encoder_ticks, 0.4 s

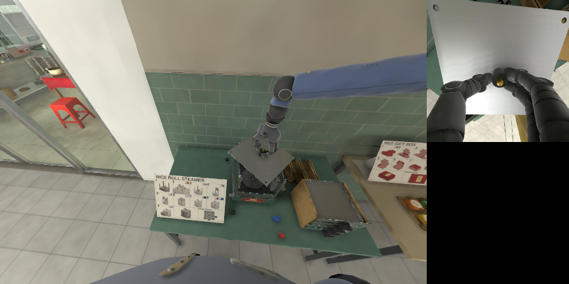R joints 109 41 -119 117 -69 5 -62, 676 -216 382, 1 1 -100, -69 -72 -1, 20, tips 0 -21 175, 15 22 178, -15 21 178. Torso joints 900. Base. Camera 138 -1 977, 70 7 -71, 10 -100 -1
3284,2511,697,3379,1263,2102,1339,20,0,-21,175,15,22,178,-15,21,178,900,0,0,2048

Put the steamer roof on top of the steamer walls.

3266,2517,690,3374,1271,2089,1322,5,0,6,163,15,-1,168,-15,-2,169,900,0,0,2048
